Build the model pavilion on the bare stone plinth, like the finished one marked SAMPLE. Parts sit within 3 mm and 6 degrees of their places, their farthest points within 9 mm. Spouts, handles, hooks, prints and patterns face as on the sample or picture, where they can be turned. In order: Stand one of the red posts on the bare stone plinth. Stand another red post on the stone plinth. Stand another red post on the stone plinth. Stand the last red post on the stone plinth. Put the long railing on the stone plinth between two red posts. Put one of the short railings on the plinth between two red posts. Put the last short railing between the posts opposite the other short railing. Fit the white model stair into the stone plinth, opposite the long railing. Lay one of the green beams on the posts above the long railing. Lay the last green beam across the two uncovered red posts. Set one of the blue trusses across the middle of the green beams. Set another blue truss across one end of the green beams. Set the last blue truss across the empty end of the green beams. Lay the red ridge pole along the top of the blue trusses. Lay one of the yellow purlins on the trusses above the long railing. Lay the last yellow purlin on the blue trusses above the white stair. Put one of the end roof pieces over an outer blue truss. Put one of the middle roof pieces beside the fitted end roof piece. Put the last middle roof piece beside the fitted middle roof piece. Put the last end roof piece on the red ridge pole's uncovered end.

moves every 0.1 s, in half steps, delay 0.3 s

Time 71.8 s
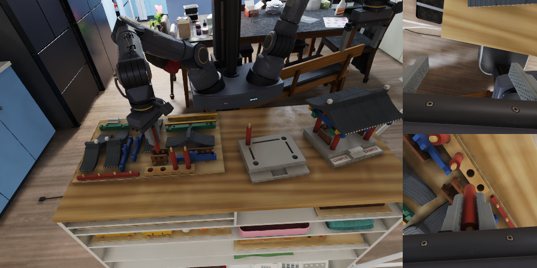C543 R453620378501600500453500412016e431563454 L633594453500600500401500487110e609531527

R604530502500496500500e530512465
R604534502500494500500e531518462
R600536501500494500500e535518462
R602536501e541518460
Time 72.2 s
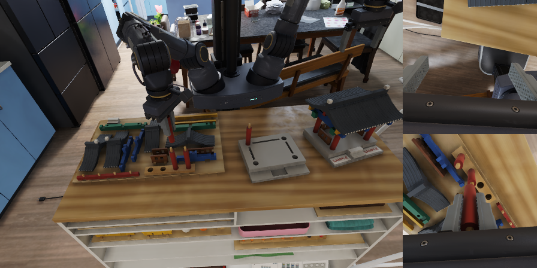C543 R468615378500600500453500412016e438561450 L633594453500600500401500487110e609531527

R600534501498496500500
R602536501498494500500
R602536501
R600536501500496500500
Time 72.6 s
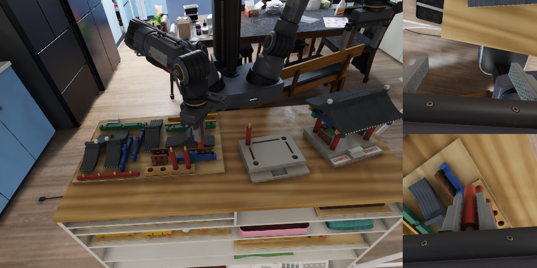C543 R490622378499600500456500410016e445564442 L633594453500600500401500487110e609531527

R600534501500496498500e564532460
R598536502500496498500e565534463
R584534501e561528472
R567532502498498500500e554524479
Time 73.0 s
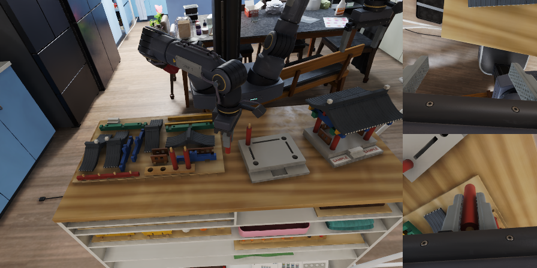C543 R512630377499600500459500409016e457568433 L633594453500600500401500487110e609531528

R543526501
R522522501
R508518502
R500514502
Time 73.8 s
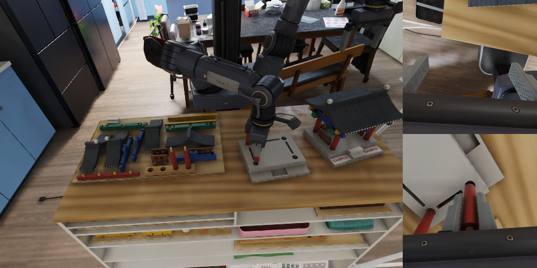C543 R534642377500600500461500408016e472577426 L633594453500600500401500487110e609531528

hold
R498498502
hold
hold
R498498502
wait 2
R500506502
R499512504
R499514504
R498510502
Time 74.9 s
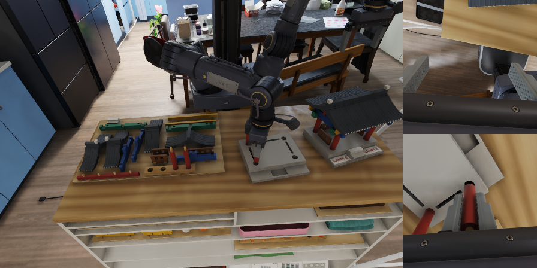C543 R534643377500600500461500408016e472577426 L633594453500600500401500487110e609531528

R498508502
R500508502
R500510502
R500514502
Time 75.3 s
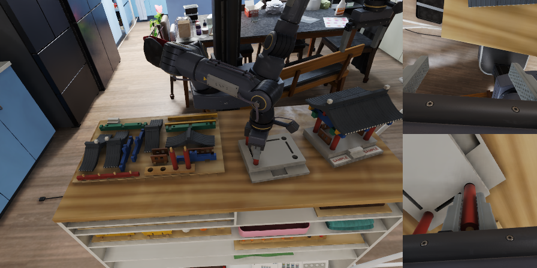C543 R533646377500600500461500408016e472578425 L633594453500600500401500487110e609531528

R498520502
R498522502
R498522502
R498518502
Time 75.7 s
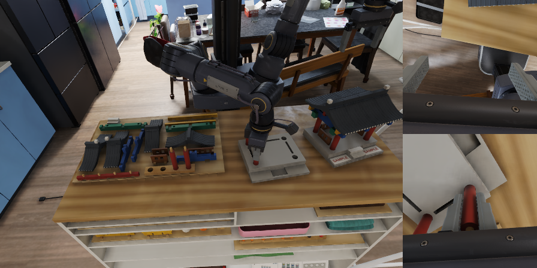C543 R534647377500600500461500408016e472578425 L633594453500600500401500487110e609531528

R498512502
hold
hold
R498506502500500500510
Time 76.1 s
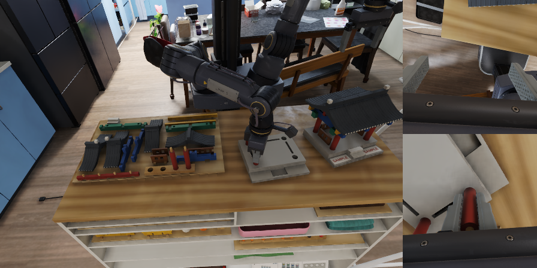C543 R534650377500600500461500408016e472579425 L633594453500600500401500487110e609531527

R498502502500500500509
hold
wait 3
R500496502
hold
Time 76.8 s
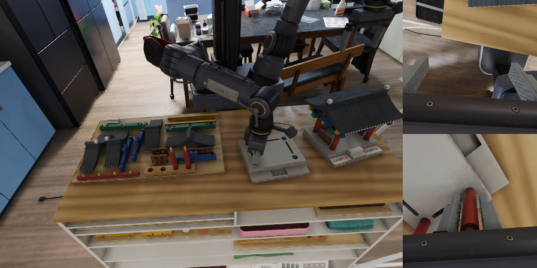C543 R534650377500600500461500408026e472580425 L633594453500600500401500487110e609531527

hold
hold
R498486502
R498470502e500494502
R500446502e503484505
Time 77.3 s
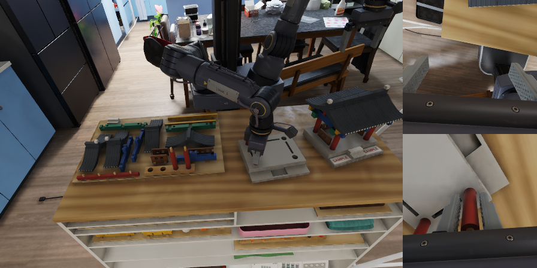C543 R534650377500600500461500408025e472579425 L633594453500600500401500487110e609531528

R497430503e507476508
R499432504
R498444502
R496454501
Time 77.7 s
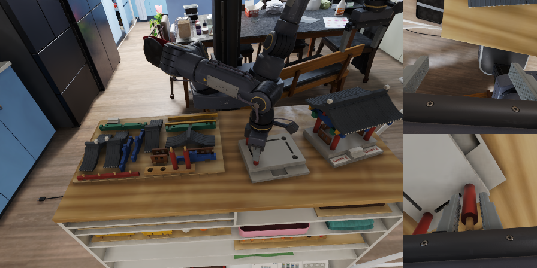C543 R533644377500600500461500408025e472577426 L633594453500600500401500487110e609531528

R487458501500500500508
R462460504
R434460504500502500500
R409474503500504500500e434484521
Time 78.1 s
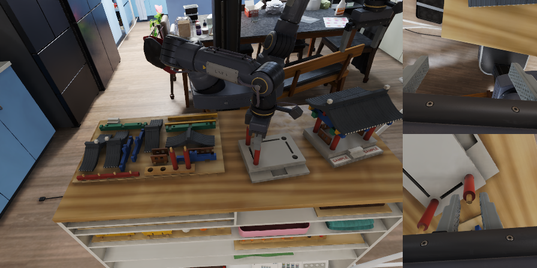C543 R533632377500600500461500408025e473572428 L633594453500600500401500487110e609531528

R397492505500506500500e425490525
R391502504500506500500e424492529
R395504504500506500500
R395504504500506500500
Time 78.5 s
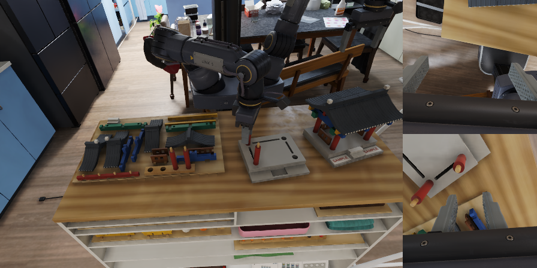C543 R521624378500600499460499408033e464568432 L633594453500600500401500487110e609531528

R395504504502506500500
R399504505502506500500
R409504503500506500500e453500529
R428502503
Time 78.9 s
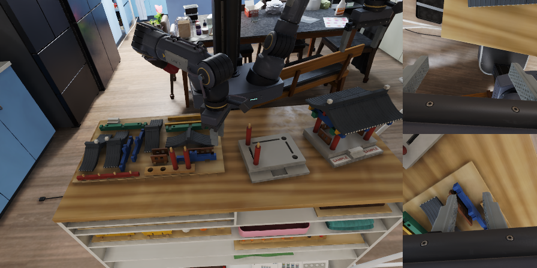C543 R499625378500600499456499410033e449565439 L633594453500600500401500487110e609531528

R446502503
R467500503
R481500504
R491498502
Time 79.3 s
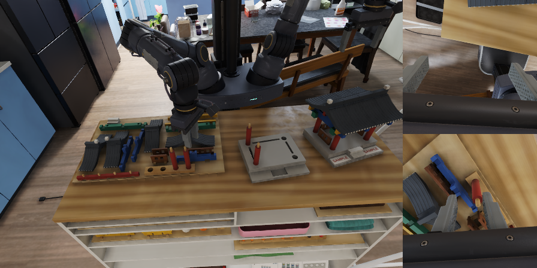C543 R479626379500600500452500412033e439564446 L633594453500600500401500487110e609531527

hold
R500498502500502500500
hold
hold
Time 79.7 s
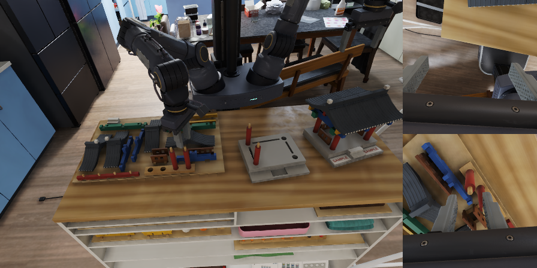C543 R474626379500600500453500412033e437564448 L633594453500600500401500487110e609531527

hold
hold
R502500502
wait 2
R502498502
hold
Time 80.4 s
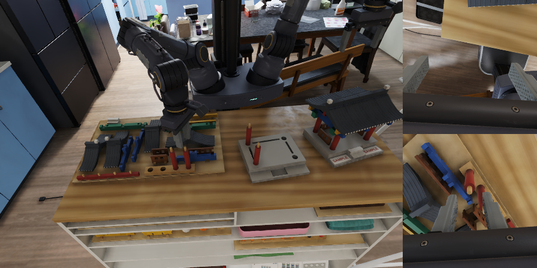C543 R474626379500600500452500412033e437564448 L633594453500600500401500487110e609531527

hold
R500510500
R500524500
R500546502
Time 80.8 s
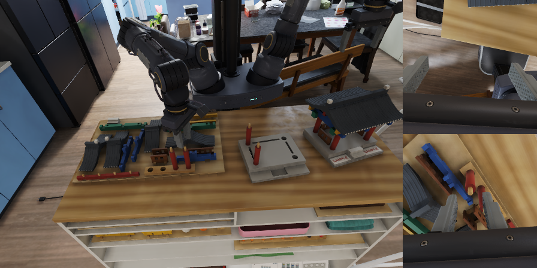C543 R475626379500600500452500412033e437564448 L633594453500600500401500487110e609531527

R500564502e490528488
R502574502e489534485
R502572502e491532486
R500558502e494522489
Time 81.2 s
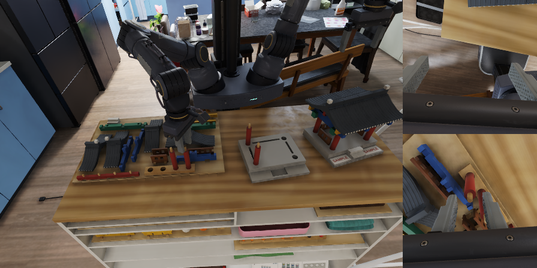C543 R475634379500600500452500412033e436566447 L633594453500600500401500487110e609531527

R500542502e496518491
R500526502
R500514502
R500506502
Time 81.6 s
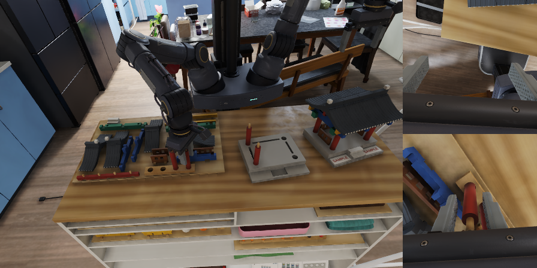C543 R475648379500600500452500412033e434572444 L633594453500600500401500487110e609531527

hold
hold
R500498502500500500466
hold
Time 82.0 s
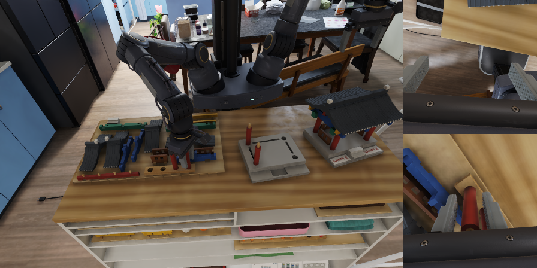C543 R475651379500600500452500412033e434574443 L633594453500600500401500487110e609531527

hold
hold
hold
hold
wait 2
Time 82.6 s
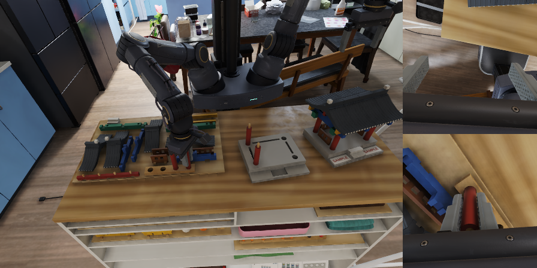C543 R475651379500600500452500412017e434574443 L633594453500600500401500487110e609531527

R500486502
R500470502
R500452502
R502436502
R510418502e512472509
R522406503e519472506
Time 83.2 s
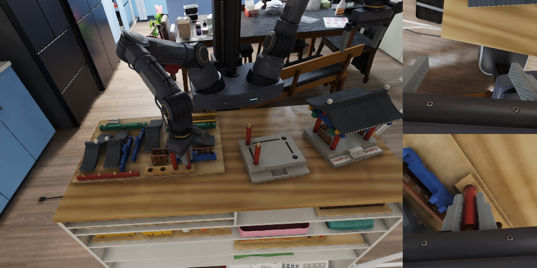C543 R475648379500600500452500412016e434572444 L633594453500600500401500487110e609531527

R546412504e531474496
R574430506500498500500e544480485
R593454505e550490474
R601472505500496500500e556498467
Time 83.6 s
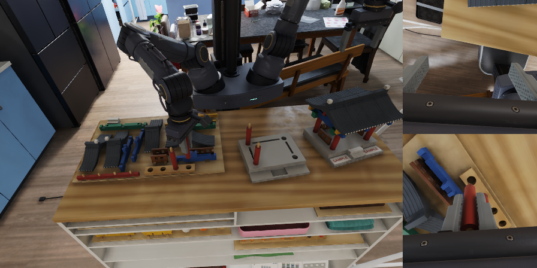C543 R477632379500600500452500412016e437566446 L633594453500600500401500487110e609531527

R607482506500496500500e561502464
R607486506500496500500e565506465
R605486506500496500500e570506468
R603486505498496500500e574508471
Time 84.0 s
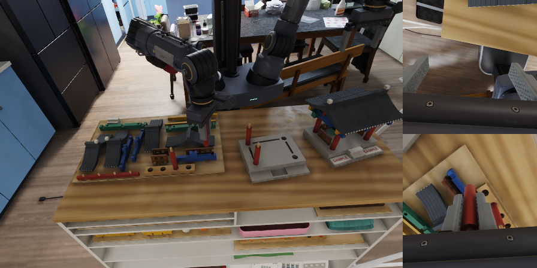C543 R498621380500600500454500411016e450564439 L633594453500600500401500487110e609531527

R605484506498494500500e577510473
R609482507
R605484506500496500500
R603484505500496500500
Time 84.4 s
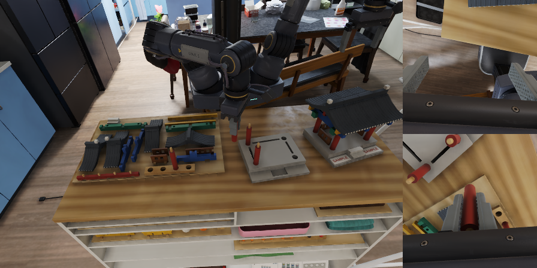C543 R518618380499600500456500410016e461565435 L633594453500600500401500487110e609531528

R605484506500494500500
R605486506
R601500505498496498500
R591518505
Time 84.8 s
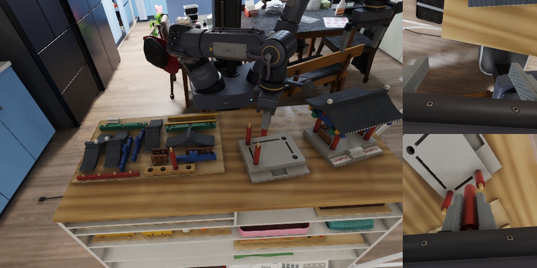C543 R544615381499600500459500409016e487567430 L633594453500600500401500487110e609531528

R567550504e560542496
R540578502e523542487
R516594501e496540479
R502590500e484532480
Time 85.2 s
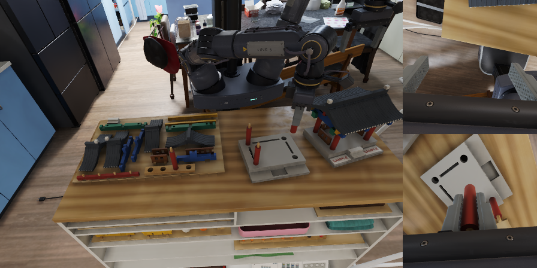C543 R563616382500600500462500408016e504572431 L633594453500600500401500487110e609531528

R498576502e487528483
R497552503e493522486
R497532503
R498518502
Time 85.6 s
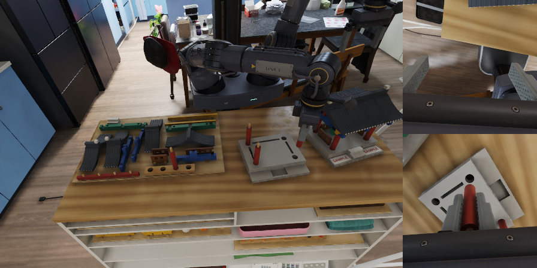C543 R569634382500600500462500408016e505580428 L633594453500600500401500487110e609531528

hold
hold
hold
hold
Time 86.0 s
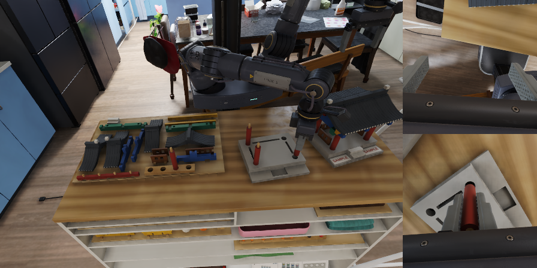C543 R569643382500600500462500408016e503583426 L633594453500600500401500487110e609531528

hold
R496498501
hold
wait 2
R497504503
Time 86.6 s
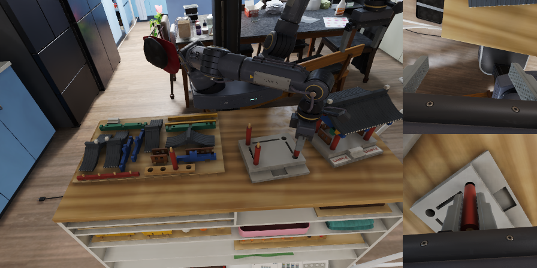C543 R568643382500600500462500408016e503583426 L633594453500600500401500487110e609531528

R497510503
R496514501
R496512501
R498508502
R498506502
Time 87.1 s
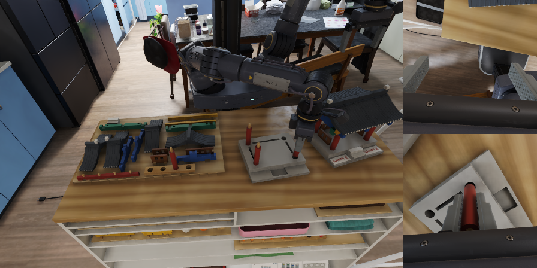C543 R568644382500600500462500408016e503583426 L633594453500600500401500487110e609531528

R498510502
R498514502
R498518502
R498522502
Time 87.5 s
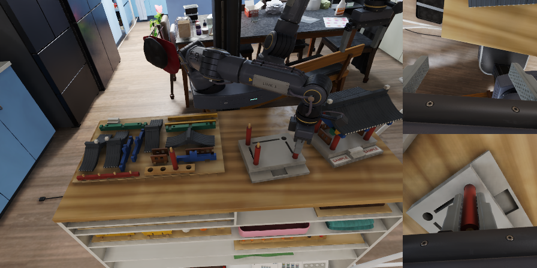C543 R568646382500600500462500408016e503584425 L633594453500600500401500487110e609531528

R498522502
R498520502
R498514502
hold
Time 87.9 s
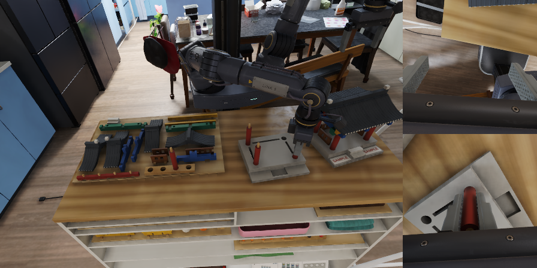C543 R568649382500600500462500408016e503585425 L633594453500600500401500487110e609531527

hold
R498504502500500502510
R498500502500500500509
R498500502500500500500
hold
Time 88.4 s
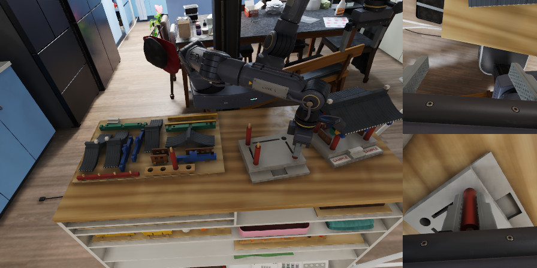C543 R568650382500600500462500408016e503586425 L633594453500600500401500487110e609531527

hold
hold
hold
hold
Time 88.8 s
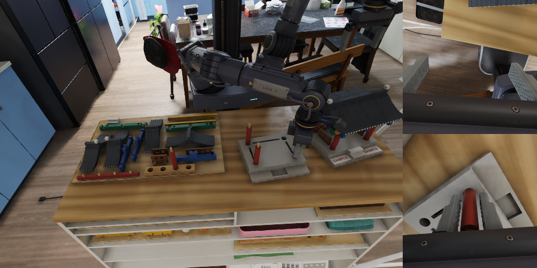C543 R568650382500600500462500408025e503586425 L633594453500600500401500487110e609531527

R498484502
R497468503
R497444503
R498428502
R498428502
R497442503e509486508
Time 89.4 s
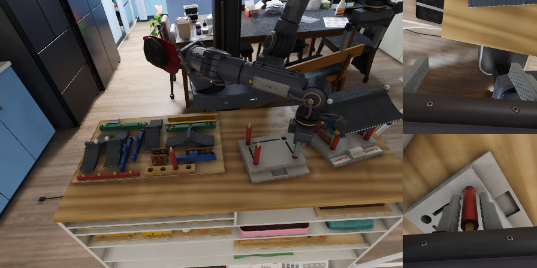C543 R568647382500600500462500408025e503584425 L633594453500600500401500487110e609531528

R496454501
R487460501500500500508
R463458500
R433458500
